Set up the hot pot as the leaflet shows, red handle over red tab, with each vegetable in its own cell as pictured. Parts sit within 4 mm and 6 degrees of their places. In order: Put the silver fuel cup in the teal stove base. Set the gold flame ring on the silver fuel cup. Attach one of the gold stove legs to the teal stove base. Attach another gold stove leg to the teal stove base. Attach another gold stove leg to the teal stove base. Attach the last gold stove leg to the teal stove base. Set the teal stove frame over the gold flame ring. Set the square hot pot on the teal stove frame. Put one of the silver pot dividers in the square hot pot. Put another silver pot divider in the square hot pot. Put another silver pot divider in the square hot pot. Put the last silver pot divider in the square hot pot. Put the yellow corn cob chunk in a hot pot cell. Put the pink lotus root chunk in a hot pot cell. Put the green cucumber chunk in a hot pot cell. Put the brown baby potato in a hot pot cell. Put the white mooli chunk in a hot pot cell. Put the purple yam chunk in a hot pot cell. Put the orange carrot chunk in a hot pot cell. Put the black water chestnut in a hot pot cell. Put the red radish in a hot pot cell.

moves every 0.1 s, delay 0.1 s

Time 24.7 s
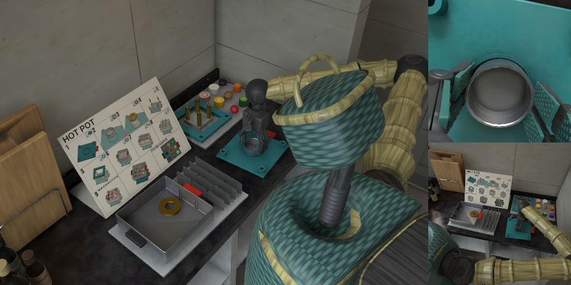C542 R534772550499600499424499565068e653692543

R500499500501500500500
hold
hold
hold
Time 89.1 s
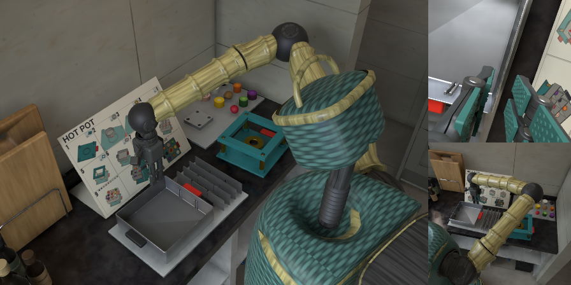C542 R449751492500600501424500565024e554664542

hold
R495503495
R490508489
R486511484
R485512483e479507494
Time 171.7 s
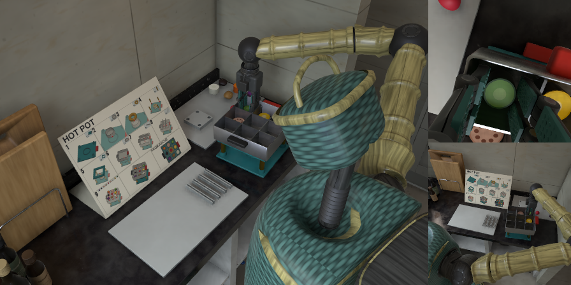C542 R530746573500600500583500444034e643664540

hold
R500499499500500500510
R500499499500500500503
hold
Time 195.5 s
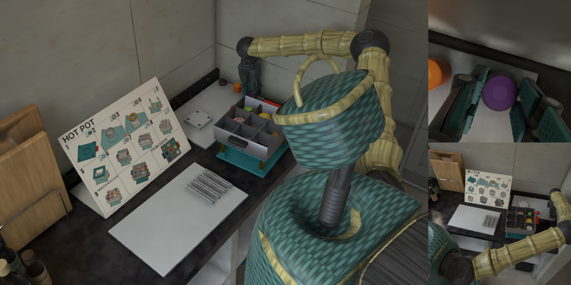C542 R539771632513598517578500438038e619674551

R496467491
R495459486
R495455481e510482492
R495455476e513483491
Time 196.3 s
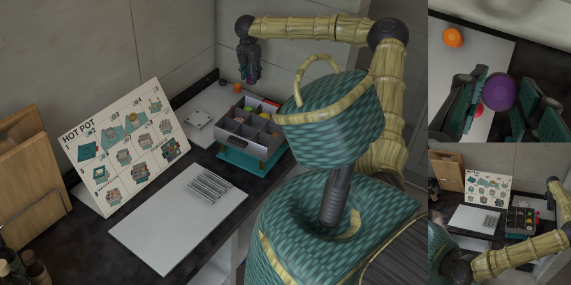C542 R535740616513598517579501439038e629661544

R499479453
R500484451499499499500e518493490
R501488450e517496492
R502492449499499500500e517497492
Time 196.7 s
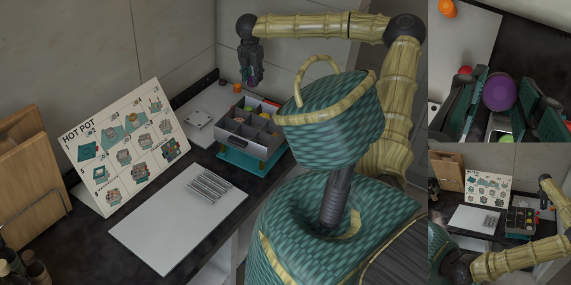C542 R535730596512598518580501440038e637656539

R502494448499499500500e515496492
R502497448e513497493
R502499448499499499500e512498494
R503500448e510498494
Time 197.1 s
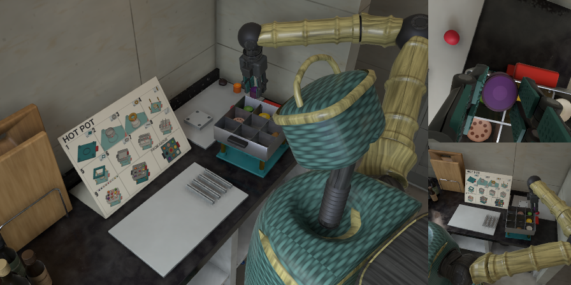C542 R535728573512598518581501441038e645654535

R503500448499499500500e508497494
R502500448e507496494
R502500448499499500500e504495495
R503500449e502494496
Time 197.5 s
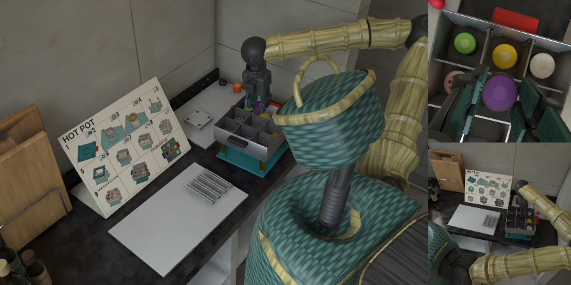C542 R537727550512598519582501442038e649653532

R503502450499499500500e500493496
R503505454e498494497
R503512466499499499500e497498501
R503517481
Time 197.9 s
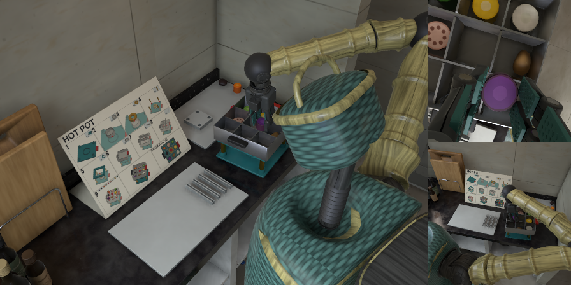C542 R538729527511597519583502444038e648650531

R502517492
R501513498
R500506500
hold
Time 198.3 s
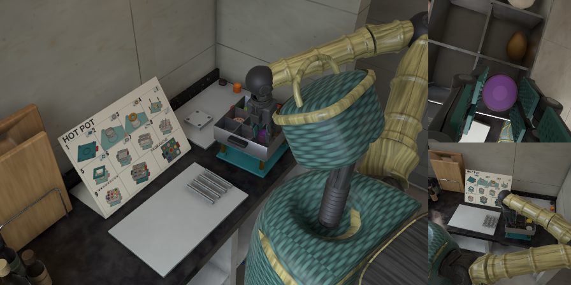C542 R539735524512598518583500444038e648651532

R500500500
hold
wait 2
R499505500499499501500
R498510501
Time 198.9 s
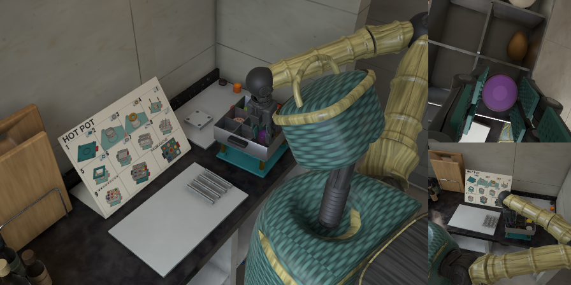C542 R539736524512598518583500444038e648651532

R499512501
R499509500
R499504499
R500501499
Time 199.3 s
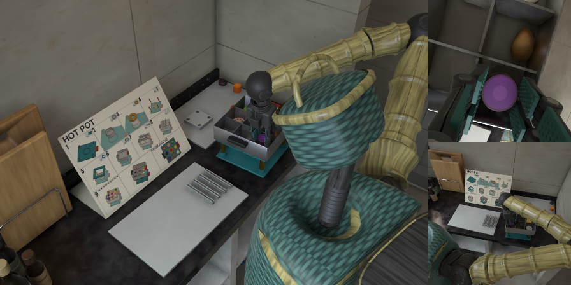C542 R538740525511598517583500445038e647653533

hold
hold
R499499500500500500510
R499499500500500500503
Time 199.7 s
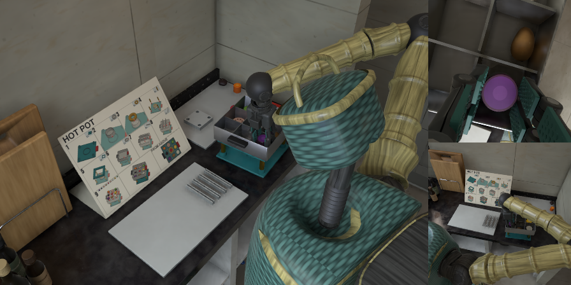C542 R538741525511598517583501445038e647653533

R500500499
hold
hold
hold
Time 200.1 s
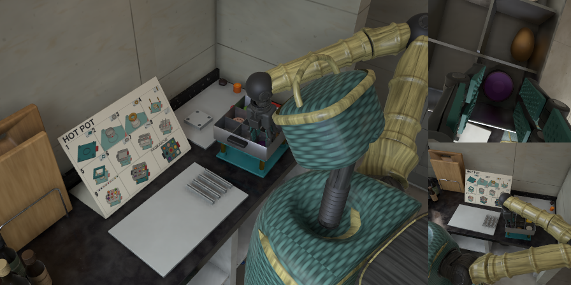C542 R538741525511598517583501445046e647653533

hold
hold
hold
R498490498
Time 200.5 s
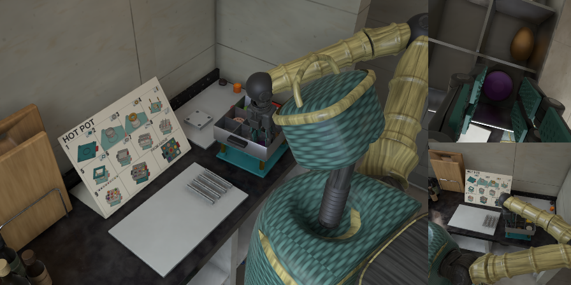C542 R538741525511598517583501445041e647653533

R497480499e502496497
R494477513
R492480530
R491488543499501500500
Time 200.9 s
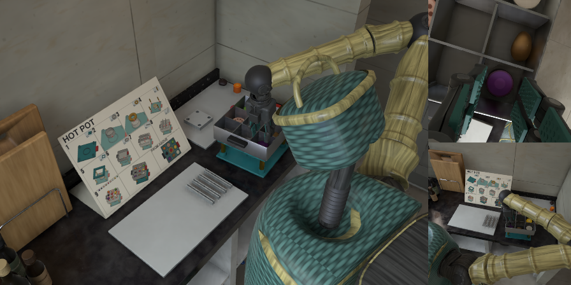C542 R537734527511598518583501445041e647651532

R490495549500502500503e494505505
R490499552e491506507
R491500552e490504507
R491500551501501500500e488502507
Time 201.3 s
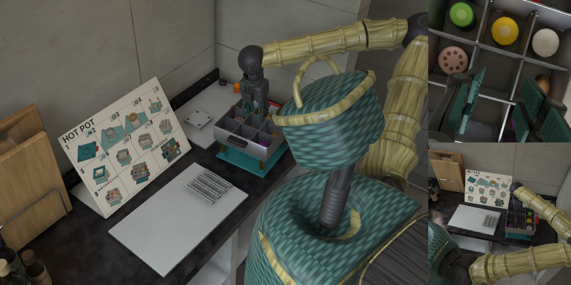C542 R533731548511598516582500443044e645652533

R491500552e486502507
R490501552501501500500e484502507
R490500552e482501508
R491500552501501500500e481501508
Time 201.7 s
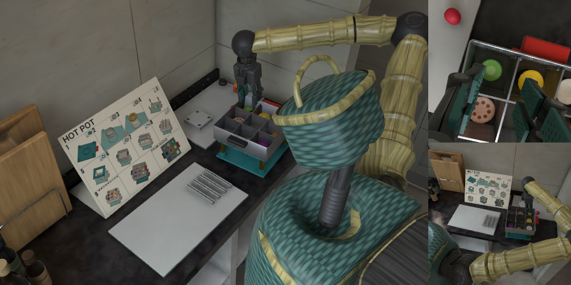C542 R530731571512598516581499442044e639653537

R491501552e479502508
R491503552501501500500e477504509
R491505552e476505509
R492507551502501500500e474506510
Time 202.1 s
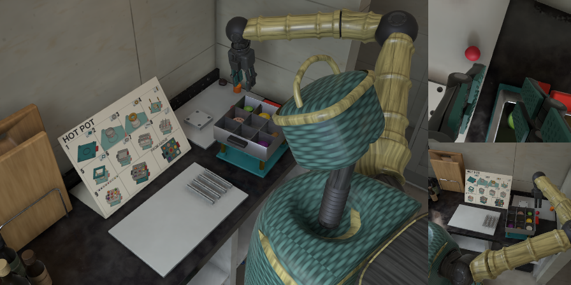C542 R526731594513598515580499441044e629654541

R492510551502501500503e473509510
R492513550e472511511
R493517550501501500500e471514511
R495522547e472517511
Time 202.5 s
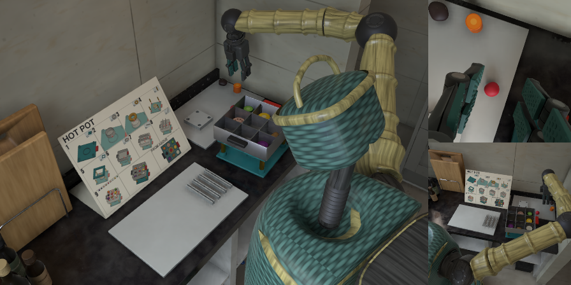C542 R523737619513598515579499439047e613660547

R497528543e473521511
R499534538e477523510
R500537531502501501500e481522509
R501535521e487519507
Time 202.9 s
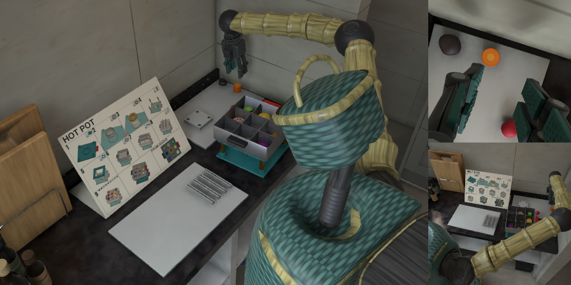C542 R522748636513598515579498439047e604667550

R501530513e492516505
R502521507e497512504
R502514503e500507502
R501506501e500504502
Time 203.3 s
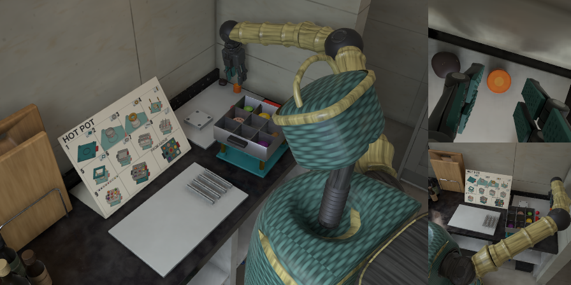C542 R523761643513598516578499438047e599675553

hold
hold
hold
R500508499
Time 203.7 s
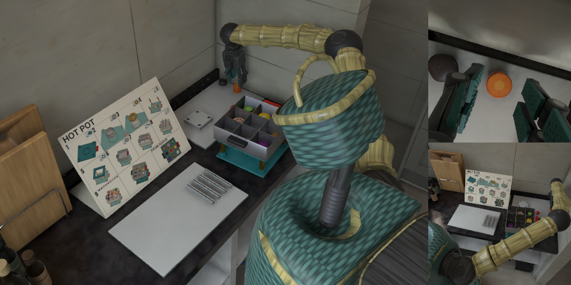C542 R523763643513598516578500438047e600676553

R500516500
R500516501
R501511501
R501505500
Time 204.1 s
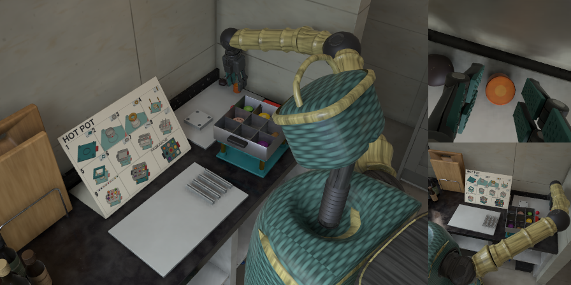C542 R523769644513598516578500438047e599678554

hold
hold
R500499499500500500460
R500499499500500500460
R499499499500500500460
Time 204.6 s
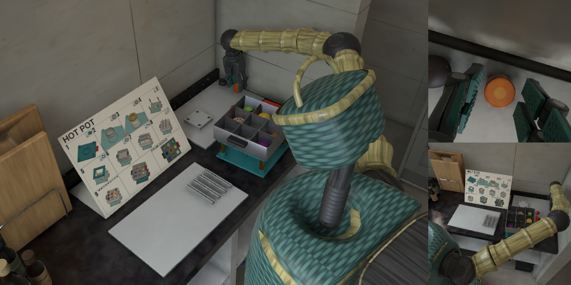C542 R523770644513598516578500438043e599678554

R499499500500500500465
hold
hold
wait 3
R499490497
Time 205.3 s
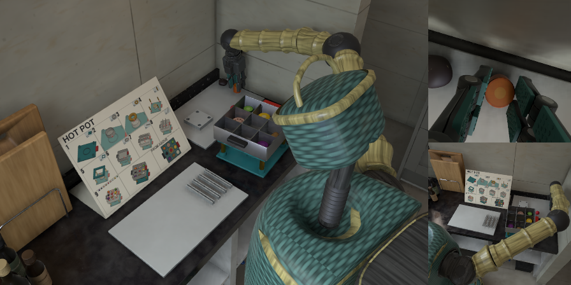C542 R523770644513598516578500438030e598678554

R497478495e505491497
R495464491e506486496
R493455486e506478493
R492453479e508475492
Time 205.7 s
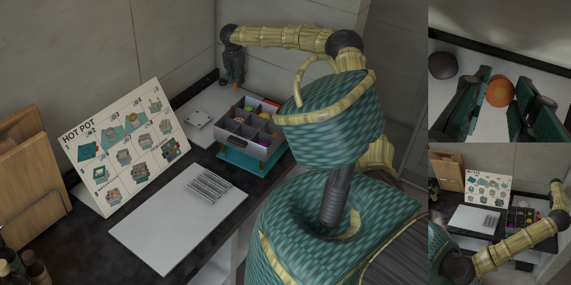C542 R522761642512598516578500438030e600674553

R492453473500499499500e511474491
R493458468e513475490
R492462462499499500500e514477490
R492468457e515479490
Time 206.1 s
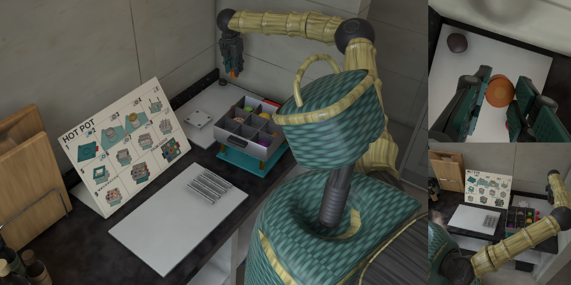C542 R519741631513598517579501439030e606663549

R493473453e516480490
R494480450499499500500e515482490
R493485448e514486491
R494490447499499499500e513489492
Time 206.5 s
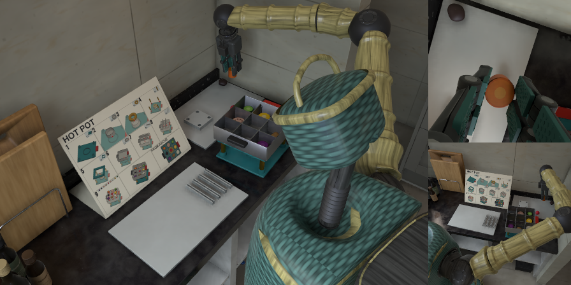C542 R516729611512598518580501440030e613654544

R494494447498499499500e511490493
R495498446498499500500e510490493
R495499445499499500500e509491494
R495499445499499500500e507492494
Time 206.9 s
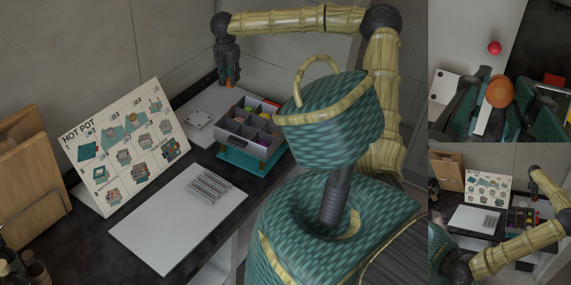C542 R513726585512598517581501441030e620648540

R494500446499498500500e504491494
R494501446e501491494
R494500446499499500500e499491495
R495502447498499500500e497492496
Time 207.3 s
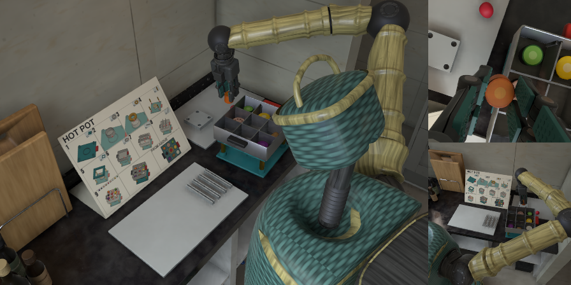C542 R511726564511598518582501443030e621645537

R496506452498499500500e496492497
R498515466e495498500
R500521482e496504503
R501521494e497507504
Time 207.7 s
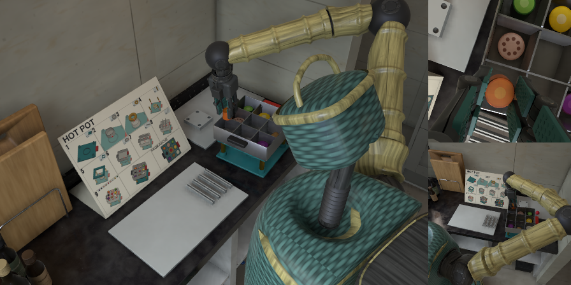C542 R509729545511598517583501444030e619642536

R501514499e499506504
R500506500
R500502500
hold
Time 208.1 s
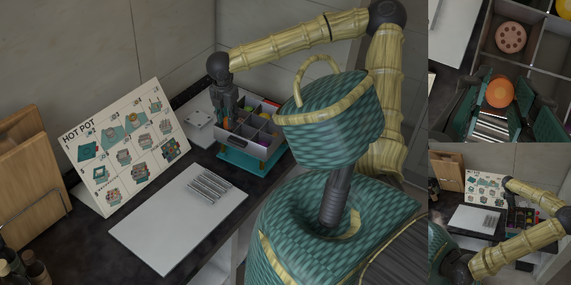C542 R510735543511598516583500444030e619644538

hold
R500505501501500500500
R499511501
R499514501501500500500
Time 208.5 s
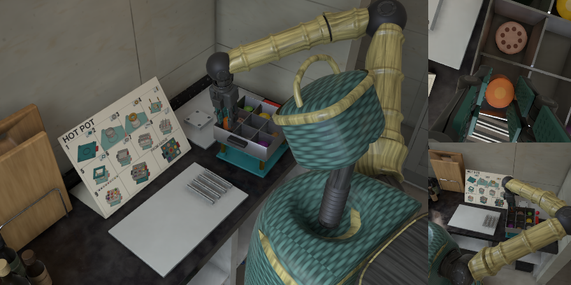C542 R510736544511598517583500444030e619644538

R500514500
R500514499
R500513499e497507504
R499512500
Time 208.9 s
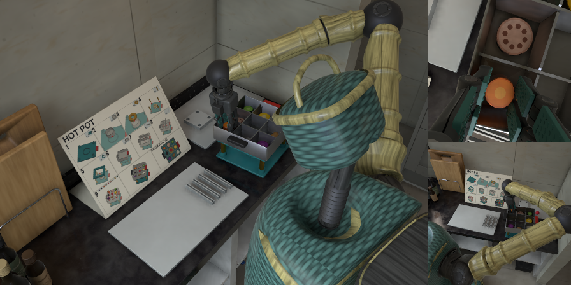C542 R510743544511598517583501444030e617645539

R500510500
hold
hold
hold
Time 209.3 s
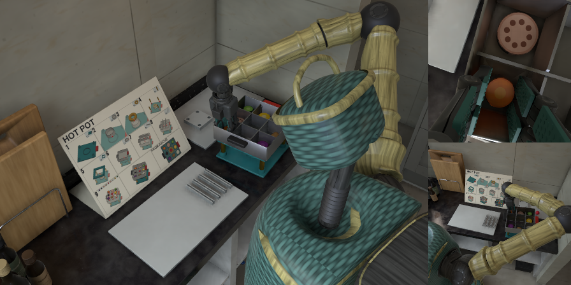C542 R510747544511598517583501444030e616647540

hold
hold
R499501500500500500510
R499501500500500500503
hold
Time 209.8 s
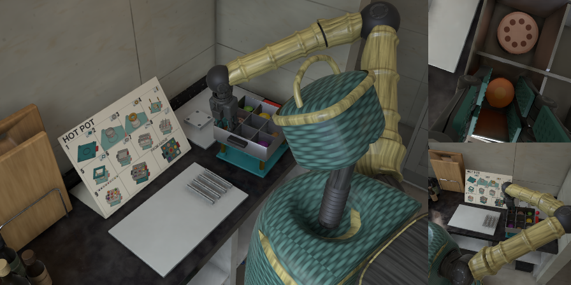C542 R509747544511598517583501444034e616647540

R500500500
hold
hold
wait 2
R499490498
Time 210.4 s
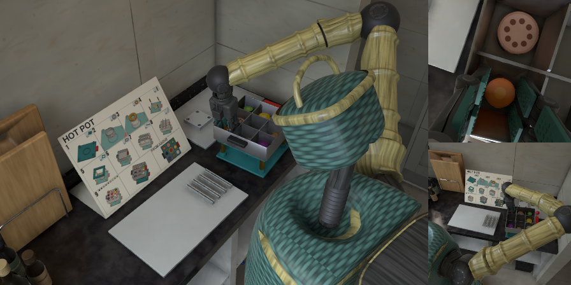C542 R509747544510598517583501444033e616647540

R497479497e503493496
R496467499e503490494
R495464506500500499503e503489493
R495474525e501495497
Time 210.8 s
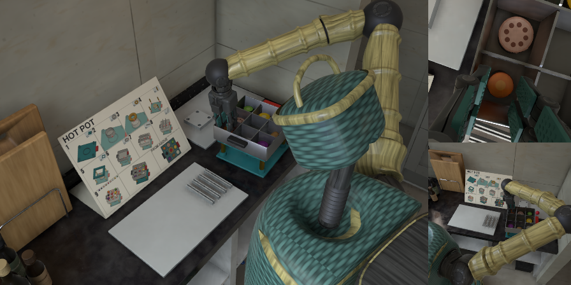C542 R509739544510598517583501444033e617644538

R496487543500501500504e500504502
R497496552e497508505
R497500553500501500500e494509506
R497500552e492509507
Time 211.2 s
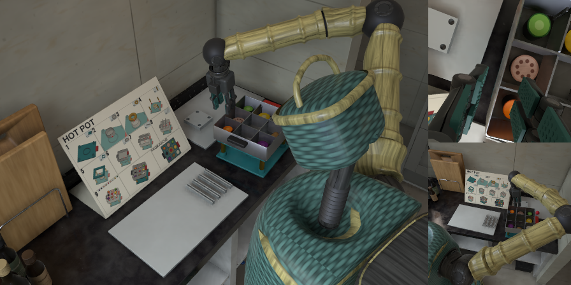C542 R507731560511598517583500444038e617645538

R497500551501501500504e490509507
R497500553501502500500e488509507
R497501553e486510507
R497501552e484510507
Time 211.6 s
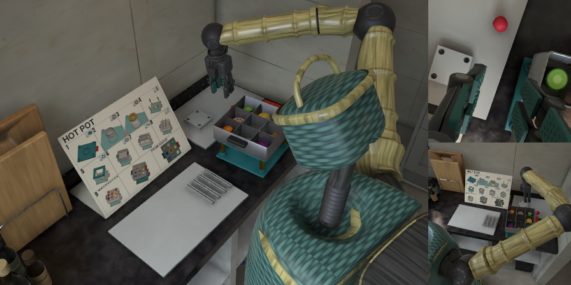C542 R506731583512598516581500442042e612649542

R497501552501501500504e482510507
R497503553e479511507
R497505553502501500500e478512507
R498508552502501500500e477515508
